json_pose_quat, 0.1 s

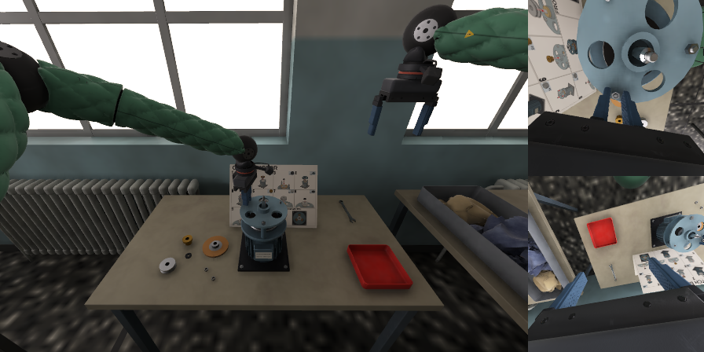R 663 -346 541, 0 0 -100, 0 100 0, 110. L 759 62 240, 0 0 -100, -95 30 0, 20. Base. Head 0 30. Camera 154 -4 704, 86 0 -51, 0 -100 0
{"right": {"position": [0.663, -0.346, 0.541], "rotation": [0.001, 0.000, -1.000, 0.000], "gripper": 0.110}, "left": {"position": [0.759, 0.062, 0.240], "rotation": [0.000, -0.592, 0.806, -0.001], "gripper": 0.020}, "base": [0.000, 0.000, 0.000], "head": [0.001, 0.525]}

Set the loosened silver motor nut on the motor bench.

{"right": {"position": [0.663, -0.345, 0.541]}, "left": {"position": [0.759, 0.062, 0.239], "rotation": [0.000, -0.383, 0.924, 0.000]}, "head": [-0.002, 0.526]}
